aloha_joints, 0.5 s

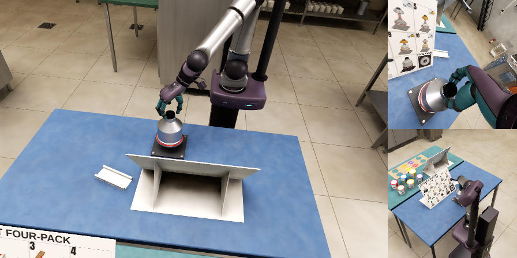R joints -2 6 -38 117 -24 27 43, 404 -269 197, -1 1 -100, 51 -86 -1, 45, tips 15 17 125, 24 77 125, 6 77 126, -9 41 66, -21 39 59. Torso joints 667. Base. Camera 1227 -146 893, -73 -2 -68, -9 99 7
[-0.043, 0.112, -0.667, 2.038, -0.414, 0.465, 0.752, 0.47, 0.015, 0.017, 0.125, 0.024, 0.077, 0.125, 0.006, 0.077, 0.126, -0.009, 0.041, 0.066, -0.021, 0.039, 0.059, 0.667, 0.000, 0.000, 0.000]

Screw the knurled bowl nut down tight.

[0.558, 0.094, -0.222, 2.039, 0.451, 0.419, -0.616, 0.47, 0.015, 0.017, 0.125, 0.023, 0.077, 0.125, 0.006, 0.077, 0.126, -0.010, 0.041, 0.066, -0.021, 0.039, 0.059, 0.667, 0.000, 0.000, 0.000]
